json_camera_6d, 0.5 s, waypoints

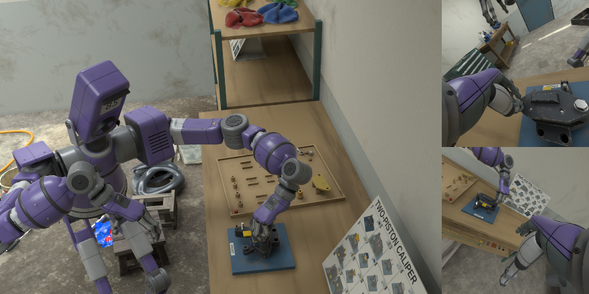R -229 230 1358, 8 83 56, 99 1 -16, 96, tips 15 -12 123, 21 106 124, 4 106 125, -13 107 122. L 132 265 1520, 2 85 53, 81 -32 49, 9, tips 19 -35 124, 24 -60 125, 5 -57 125, -10 -44 56. Base. Camera 2014, -7 -83 -55
{"right": {"position": [-0.229, 0.230, 1.358], "rotation": [0.142, -0.562, 0.815, 0.987, 0.014, -0.163], "gripper": 0.096, "thumb": [0.015, -0.012, 0.123], "index": [0.021, 0.106, 0.124], "middle": [0.004, 0.106, 0.125], "ring": [-0.013, 0.107, 0.122]}, "left": {"position": [0.132, 0.265, 1.520], "rotation": [-0.585, -0.417, 0.695, 0.810, -0.322, 0.489], "gripper": 0.009, "thumb": [0.019, -0.035, 0.124], "index": [0.024, -0.060, 0.125], "middle": [0.005, -0.057, 0.125], "ring": [-0.010, -0.044, 0.056]}, "base": [0.000, 0.000, 0.000]}

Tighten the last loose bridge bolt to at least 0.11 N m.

{"right": {"position": [-0.229, 0.230, 1.359], "rotation": [0.142, -0.561, 0.815, 0.987, 0.014, -0.162], "gripper": 0.096, "thumb": [0.015, -0.012, 0.123], "index": [0.021, 0.106, 0.124], "middle": [0.004, 0.106, 0.125], "ring": [-0.013, 0.107, 0.122]}, "left": {"position": [0.129, 0.262, 1.520], "rotation": [-0.996, 0.046, 0.071, 0.038, -0.505, 0.862], "gripper": 0.022, "thumb": [0.016, -0.028, 0.124], "index": [0.024, -0.066, 0.125], "middle": [0.006, -0.064, 0.125], "ring": [-0.010, -0.043, 0.061]}, "base": [0.000, 0.000, 0.000]}
